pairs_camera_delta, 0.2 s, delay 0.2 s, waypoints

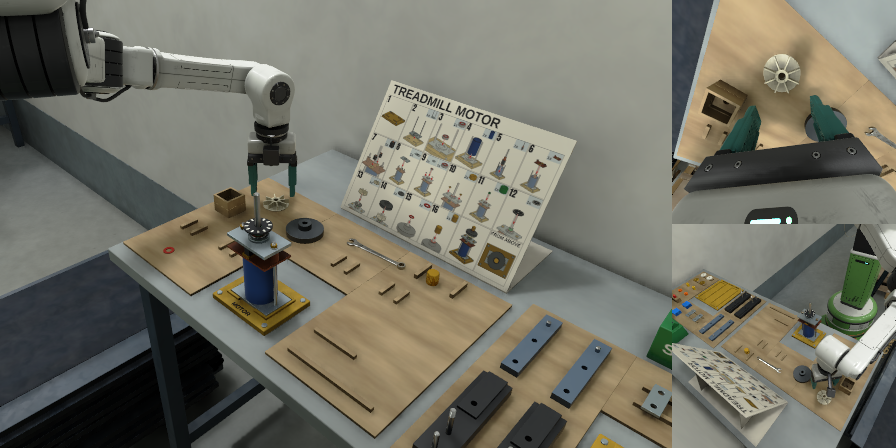R -135 -76 1248, -4 84 54, 100 1 5, 70. Base. Camera 686, 3 -84 -55

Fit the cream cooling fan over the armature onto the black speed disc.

position x=+0 y=-3 z=+41 rotation rx=+0.3 ry=+0.5 rz=-0.3 | base forward=+0 left=+0 turn_left=+0.0
